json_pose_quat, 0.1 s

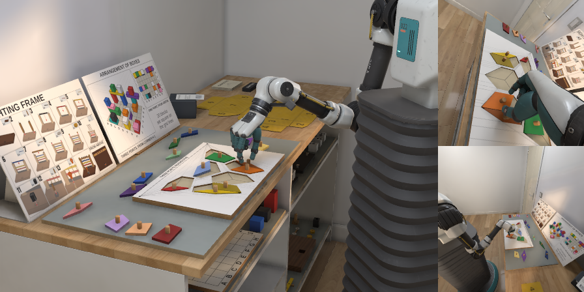R 452 -196 929, 3 1 -100, 91 42 3, 17, tips 15 24 125, 15 69 125, 7 43 71, -10 40 64, -22 39 58. Base. Camera 1011 1347 1567, -27 -90 -34, -96 29 0
{"arm": {"position": [0.452, -0.196, 0.929], "rotation": [0.010, 0.537, 0.844, 0.014], "gripper": 0.017, "thumb": [0.015, 0.024, 0.125], "index": [0.015, 0.069, 0.125], "middle": [0.007, 0.043, 0.071], "ring": [-0.010, 0.040, 0.064], "little": [-0.022, 0.039, 0.058]}, "base": [0.000, 0.000, 0.000]}

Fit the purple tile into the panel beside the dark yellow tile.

{"arm": {"position": [0.443, -0.226, 0.938], "rotation": [0.011, 0.609, 0.793, 0.013], "thumb": [0.015, 0.024, 0.124], "index": [0.015, 0.070, 0.125], "middle": [0.006, 0.043, 0.073], "ring": [-0.010, 0.041, 0.065], "little": [-0.021, 0.039, 0.059]}}
